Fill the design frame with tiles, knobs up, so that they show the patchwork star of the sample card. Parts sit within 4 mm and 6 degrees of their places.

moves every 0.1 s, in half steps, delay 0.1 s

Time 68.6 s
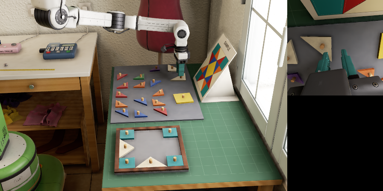C531 R542715670500600500517500401029e461644677

R507506529
R504502514500498500500
hold
hold
hold
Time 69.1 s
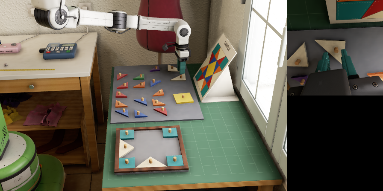C531 R544717678500600500519500402029e463643675

hold
R500516497
R501534496
R501538496
R500528500501500498470
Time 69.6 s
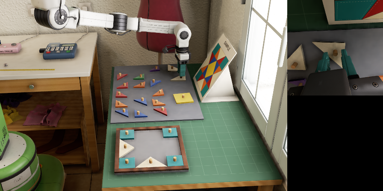C531 R544721677500600500519500402029e464645674

R498518499
R498510499
hold
hold
hold
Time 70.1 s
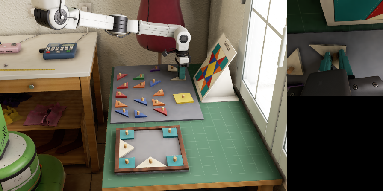C531 R544725677500600500519500402015e464647673

hold
hold
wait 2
R500484500
R498468499499502502500
R496456492499504502500
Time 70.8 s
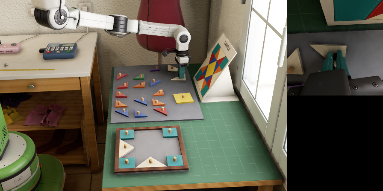C531 R544724677500600500519500402010e464647673

R491456477500506500500
R485462456500510500500e483486523
R476474435500514500500
R471488417499514502500
R465496405499514502500
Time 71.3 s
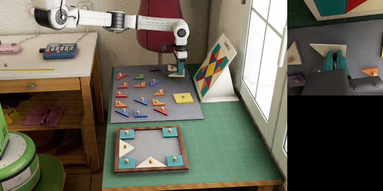C531 R541714669500600501511501401010e460644678

R463500398499516502500
R462500400500516500500e497510497
R464500401500516500500e502506494
R464498401499516502500e508510488
R463500398499516502500e511512483
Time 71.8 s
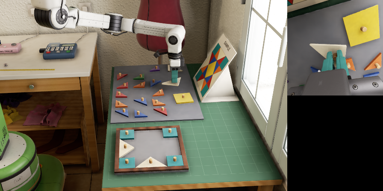C531 R532714643500600501497501400010e458647678

R463500398499514502500e517510480
R465500399500514500500
R464498401500516500500
R464498401500516500500
R462500400499516502500
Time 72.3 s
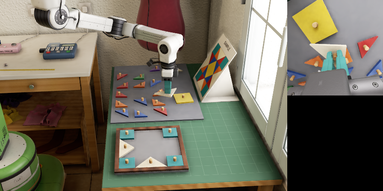C531 R522714616500600501483501401010e462650673

R463500398499516502500e533508458
R465498399500516500500e536504454
R464498401500514500500e536506449
R464500401500514500500e535508443
R464500401500516500500e535508438
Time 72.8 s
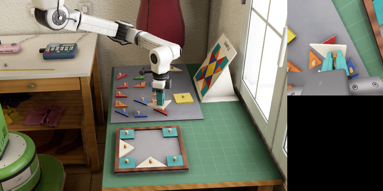C531 R513714590500600501470501405010e471653661

R465502399500516500500e533508433
R465504402497516500500e530508431
R465506408497514500500e527508431
R469508422500514500500
R476510435500512500500
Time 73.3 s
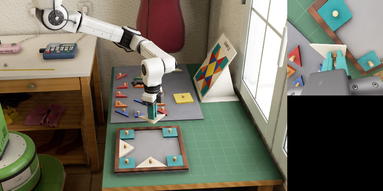C531 R503715564500600500457500410010e479655643

R485508456500510500500
R491506474
R495504488498502499500
hold
hold
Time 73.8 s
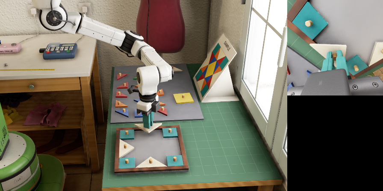C531 R500717554500600500450500413010e482656634

hold
R500512500
R502526501
R500528500
R500522500
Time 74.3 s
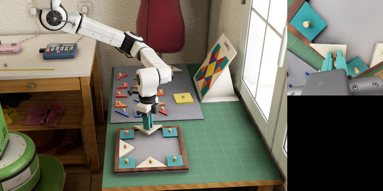C531 R500720554500600500450500413010e481657634

R500516500
R500512503
hold
R499502502
hold
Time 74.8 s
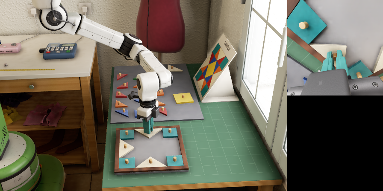C531 R500724554500600500450500413010e480659634

hold
R500500500502500501510
R500498500
R500484500
R500468503e509482505
R501458511500498500500e508478515
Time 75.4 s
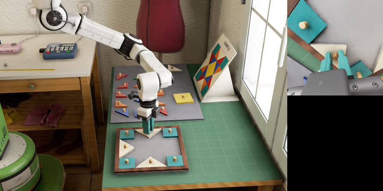C531 R500723554500600501451500413020e480659634

R506458524500496500509e505478525
R511468546500494500500
R515484565500492500500
R518494586500492500500
R521498599500492500500
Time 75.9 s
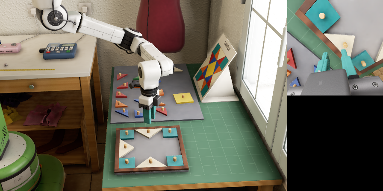C531 R502714563500600500454500411029e480655643

R523500606500492500500e461488583
R523500606500492500500
R526500606502492501500
R524500604502492501500
R524500604500492500500
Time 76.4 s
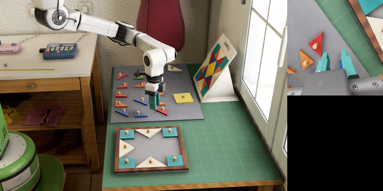C531 R508714590500600500461500408029e469653663

R523498606500492500500e456484557
R523498606500492500500e459480552
R524500604500492500500
R524500604500492500500
R526500606500492500500
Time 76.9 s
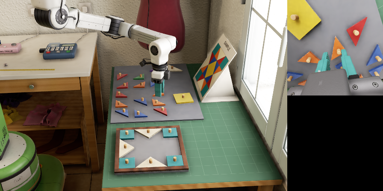C531 R514714618500600500468500405029e457650677

R523498606500492500500e468484531
R523498606503492500500e474482528
R524500604503492500500e478484523
R524500604500492500500e479488519
R524498604500492500500e483488514
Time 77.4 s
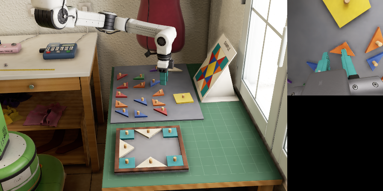C531 R520714646499600500475500403029e449646685

R523500606501492498500e487488512
R524500604501492498500e495488509
R523498606500492500500e502488504
R523498606500492500500e508488499
R524502604501492498500e514488496
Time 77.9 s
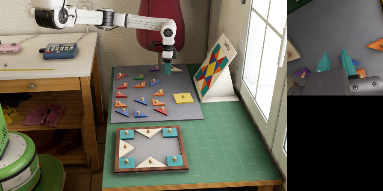C531 R527714674499600500482500402029e447643688

R525504600501492498500
R522506595501492498500
R518506584501494498500
R515508565503494500500
R512508544
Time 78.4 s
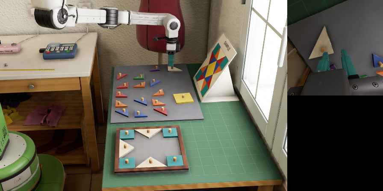C531 R532715699500600500488500401029e453641685

R508506528500496500500
R504502514500498500500
hold
hold
hold
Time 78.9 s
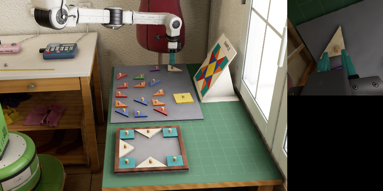C531 R534717706499600500491500400029e458640681

R500516497
R501534496501500498500
R501538496
R500530497500500500470
R500518500
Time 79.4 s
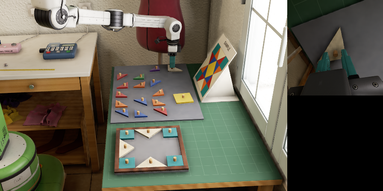C531 R534722706500600500491500400029e459643680

hold
R500502500
hold
hold
hold
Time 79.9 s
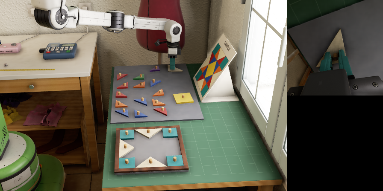C531 R534725706500600500491500400014e460644678

hold
hold
hold
R500482500
R500466497
R499456489500502500500
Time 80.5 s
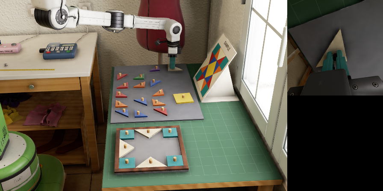C531 R535723706500600500491500400010e459643679

R498456475498506499500e478480526
R496462452500508500500
R496476428500510500500
R495488404499512502500
R493496394499512502500
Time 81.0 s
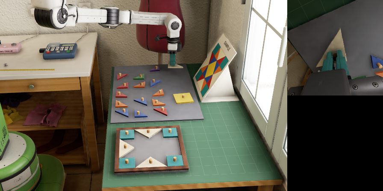C531 R534714693500600501485501401010e453640685

R492500389500514500500e493508502
R492500386500514500500e503506497
R494498387497512500500e509506492
R494500387497512500500
R494500387499512502500
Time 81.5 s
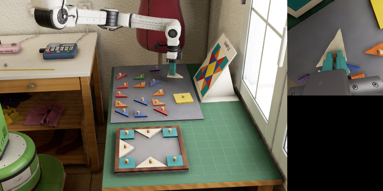C531 R532714664500600500473500404010e452642685

R494498387500512500500
R494498387500512500500e530504473
R494500387500512500500e534502469
R494500387500512500500e540504463
R494500387499512502500e539508460
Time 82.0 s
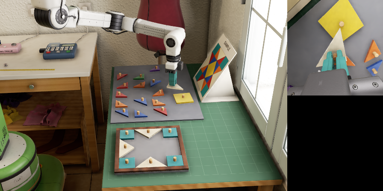C531 R530714634500600501463501407010e459644678

R494498387499514502500e542508454
R494498387500514500500e543506450
R492498389500512500500e544504445
R492500389498512499500e545504441
R494500387498512499500
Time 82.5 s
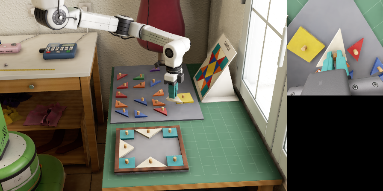C531 R529714605500600501452500412010e471646665

R494498387500512500500
R494498387500512500500
R494500387500512500500e539498420
R494500387498512499500e536496418
R494498387498514499500e533496415
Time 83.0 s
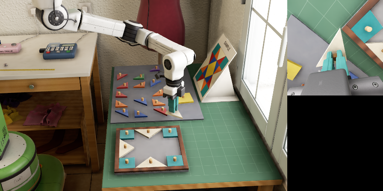C531 R527714575500600501443500418010e482647646

R492500389498512499500e530498410
R494502390500512500500e523496404
R494504393500512500500e518496402
R493506397498512499500e512498405
R494508411498512499500e506498419
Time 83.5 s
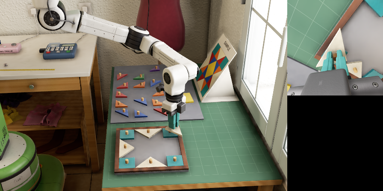C531 R525715546500600500434500425010e489646622

R496508428498510499500
R497506451498508499500
R497506469
R499504486500502500500
hold
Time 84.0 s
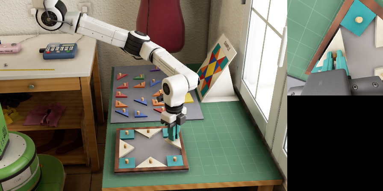C531 R524717531500600500429500430010e489646606

hold
hold
R500512500
R498526499
R498530499
R500524500
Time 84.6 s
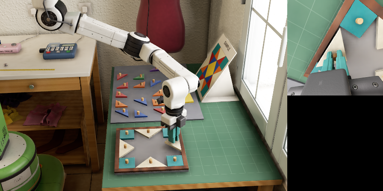C531 R524719531500600500429500430010e489647604

R502516501
R502510501
R500506500
R500502500
R500500500
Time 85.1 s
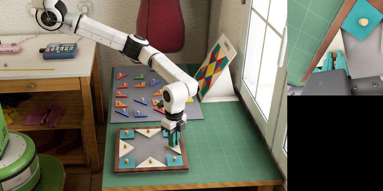C531 R525724531500600500429500430010e488649604

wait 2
R500500500500500500510
R500498500
R500484500
R499468502
R498456512500498500500
R496456526500496500513e511478533
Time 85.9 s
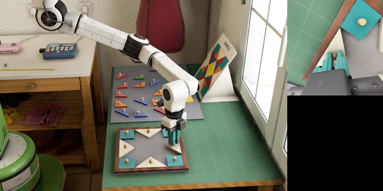C531 R524721531500600500429500430016e488648604

R495468549500492500500
R492486572502488501500
R489496593502486501500
R486498606500488500500e484508605
R486500612500488500500e479506608
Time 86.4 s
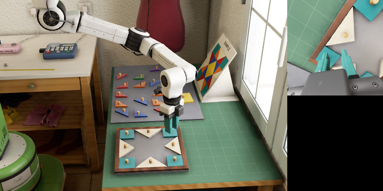C531 R523714546500600500434500424029e489647621

R486500612500488500500e473504603
R486500612502488501500
R486500612500488503500
R486506609500486503500
R489506603500486500500e454502582
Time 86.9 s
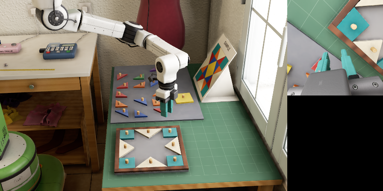C531 R519714575500600500443500418029e480649648

R489506587500488500500
R492506572502490501500
R493508549502494501500
R495506530500496500500
R498504514
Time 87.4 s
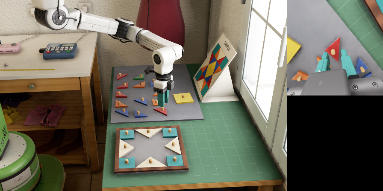C531 R517716597500600500452500412029e470650664

hold
hold
hold
R498516499
R498532496
